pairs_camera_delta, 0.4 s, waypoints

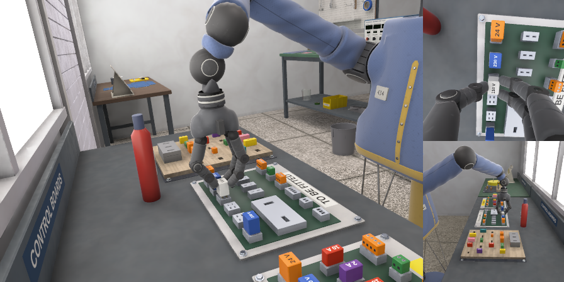R 23 90 781, 12 95 30, 94 -20 26, 17, tips 0 -20 176, 15 19 178, -15 19 177. Base. Camera 1330, -11 -95 -30

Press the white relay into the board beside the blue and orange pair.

position x=+2 y=+19 z=+6 rotation rx=+0.1 ry=+0.0 rz=-0.1 grip=-15 thumb thumb_x=+0 thumb_y=+25 thumb_z=-12 index index_x=+0 index_y=-22 index_z=-9 middle middle_x=+0 middle_y=-21 middle_z=-9
